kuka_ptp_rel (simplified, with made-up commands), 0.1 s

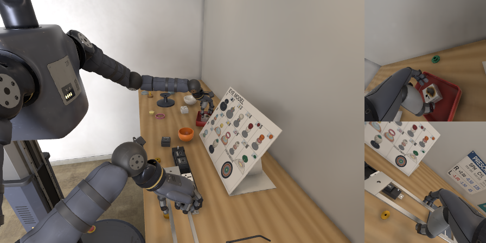R joints 5 45 -23 133 24 -80 37, 427 -222 136, 0 -1 -100, 99 13 0, 52, tips 15 13 124, 23 81 125, 7 81 126, -10 43 56, -22 42 51. L joints 35 42 -32 67 20 -64 58, 624 487 54, 1 0 -100, -72 -69 -1, 53, tips 15 -13 124, 24 -81 125, 7 -81 125, -10 -41 66, -21 -39 59. Torso joints 775. Base. Camera 415 -594 610, 5 87 -49, 100 -6 -1

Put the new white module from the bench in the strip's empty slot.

R: PTP_REL {A1 -0.02, A2 0.00, A3 -0.01, A4 0.08, A5 -0.05, A6 -0.05, A7 0.04}
R: GRIP(38.0)
L: PTP_REL {A1 -1.21, A2 1.93, A3 0.68, A4 2.91, A5 0.71, A6 -0.04, A7 -0.50}
L: GRIP(54.6)
L: SET_thumb({thumb_x 0.4, thumb_y 1.4, thumb_z 0.0})
L: SET_index({index_x -0.5, index_y -1.4, index_z 0.0})
L: SET_middle({middle_x 0.0, middle_y -2.0, middle_z 0.0})
